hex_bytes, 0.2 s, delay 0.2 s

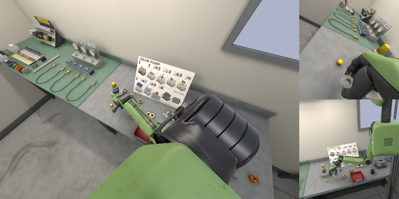R -220 710 394, 0 100 0, -68 0 73, 30, tips 15 24 124, 24 69 125, 6 70 125, -10 43 56. Head -43 58. Camera 1658, 0 84 54, 100 0 0

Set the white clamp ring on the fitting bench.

7FF7F6890800800800D6D7FE7D180D80581D8007FC82080C800800800800800
